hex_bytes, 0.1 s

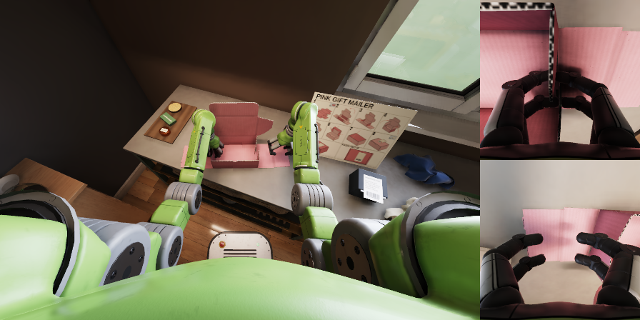R 193 668 430, -16 99 -2, -98 -16 -9, 46, tips 18 -31 131, 18 31 130, -18 31 130, -18 -31 130. L -142 723 455, 1 100 1, -100 1 2, 0, tips 19 -2 136, 18 -15 142, -18 -8 123, -18 9 123. Base. Head 0 60. Camera 743, 0 87 50, 100 0 0

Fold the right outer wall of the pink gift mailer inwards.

7FE72485F7B57FB7DBA2B8008008008008008008008008008008008007FE7FC800800800800FFF800800800800800800800800800800800800800800800800800
